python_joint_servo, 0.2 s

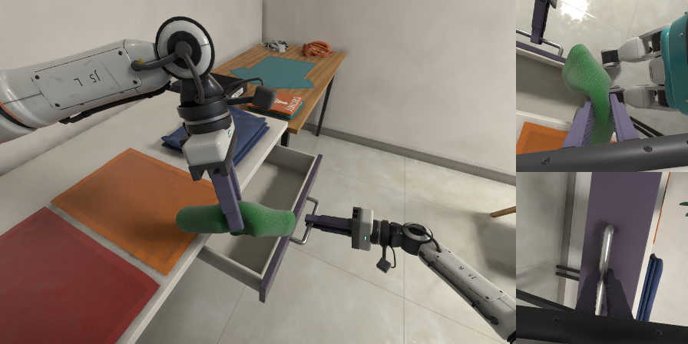R joints 10 42 -29 80 -56 50 -6, 483 -157 729, 37 88 -30, 13 27 95, 14. L joints 92 27 -79 103 -68 95 170, 354 40 963, -28 -17 -94, -96 0 28, 28. Torso joints 313. Base. Head 0 46. Camera 151 1 1284, 70 0 -72, 0 -100 0
right.servo_j([0.179, 0.730, -0.503, 1.395, -0.973, 0.877, -0.111])
right.gripper.move(0.014)
left.servo_j([1.599, 0.471, -1.384, 1.790, -1.183, 1.649, 2.970])
left.gripper.move(0.028)
torso.move(0.313)
base.move(0.000, 0.000, 0.000)
head.move(0.001, 0.799)

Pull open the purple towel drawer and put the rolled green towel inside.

right.servo_j([0.160, 0.756, -0.488, 1.396, -0.959, 0.900, -0.120])
right.gripper.move(0.000)
left.servo_j([1.601, 0.469, -1.384, 1.791, -1.183, 1.649, 2.974])
head.move(0.001, 0.798)
